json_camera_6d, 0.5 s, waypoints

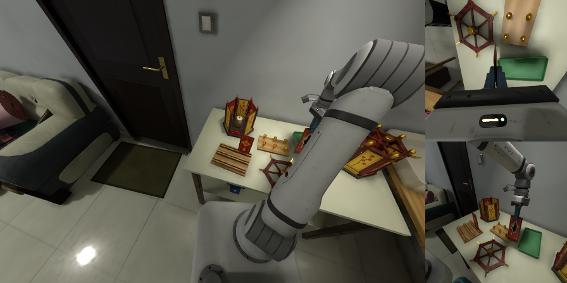R 475 -54 678, -3 80 60, 12 -60 79, 4. Base. Camera 706, 0 -62 -79
{"arm": {"position": [0.475, -0.054, 0.678], "rotation": [-0.992, -0.094, 0.079, 0.120, -0.596, 0.794], "gripper": 0.004}, "base": [0.000, 0.000, 0.000]}

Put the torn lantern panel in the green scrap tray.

{"arm": {"position": [0.567, -0.061, 0.693], "rotation": [-0.997, -0.060, 0.053, 0.077, -0.543, 0.836], "gripper": 0.000}, "base": [0.000, 0.000, 0.000]}
